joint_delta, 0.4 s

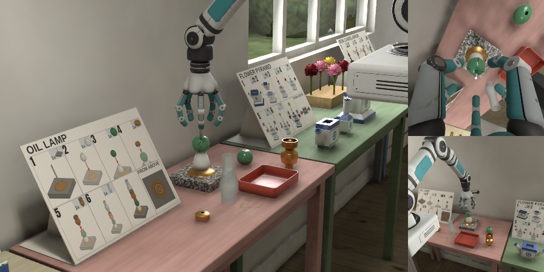R joints 1 57 80 0 43 -160, 683 -11 198, 0 0 -100, -93 36 0, 83, tips 0 -49 147, 47 -16 147, 29 40 147, -29 40 147, -47 -15 147. Torso joints 891. Camera -245 1483 687, 50 -81 -29, -85 -52 -1

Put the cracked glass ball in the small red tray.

R500570466500463500483t500508500i492503500m495492500r506492500l508503500
